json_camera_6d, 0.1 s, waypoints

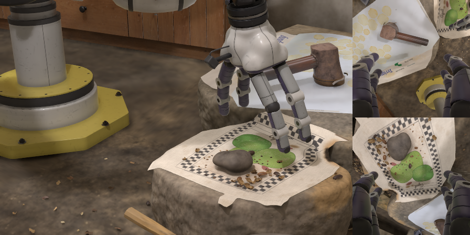R 195 4 1337, 18 87 46, -47 -33 82, 202, tips 29 -118 234, 29 116 234, -29 117 234, -29 -116 234. L 254 -341 1596, 3 92 39, -79 26 -55, 202, tips 29 117 235, 29 -117 235, -29 -117 235, -29 117 235. Camera 813, -3 -92 -39
{"right": {"position": [0.195, 0.004, 1.337], "rotation": [-0.866, 0.362, -0.346, -0.466, -0.333, 0.820], "gripper": 0.202, "thumb": [0.029, -0.118, 0.234], "index": [0.029, 0.116, 0.234], "middle": [-0.029, 0.117, 0.234], "ring": [-0.029, -0.116, 0.234]}, "left": {"position": [0.254, -0.341, 1.596], "rotation": [0.612, 0.290, -0.736, -0.790, 0.261, -0.555], "gripper": 0.202, "thumb": [0.029, 0.117, 0.235], "index": [0.029, -0.117, 0.235], "middle": [-0.029, -0.117, 0.235], "ring": [-0.029, 0.117, 0.235]}}

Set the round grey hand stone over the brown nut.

{"right": {"position": [0.183, 0.011, 1.325], "rotation": [-0.928, 0.296, -0.225, -0.328, -0.363, 0.872], "gripper": 0.179, "thumb": [0.029, -0.102, 0.235], "index": [0.029, 0.099, 0.235], "middle": [-0.029, 0.100, 0.235], "ring": [-0.029, -0.100, 0.235]}, "left": {"position": [0.254, -0.341, 1.597], "rotation": [0.612, 0.290, -0.736, -0.790, 0.261, -0.555], "gripper": 0.202, "thumb": [0.029, 0.117, 0.235], "index": [0.029, -0.117, 0.235], "middle": [-0.029, -0.117, 0.235], "ring": [-0.029, 0.117, 0.235]}}
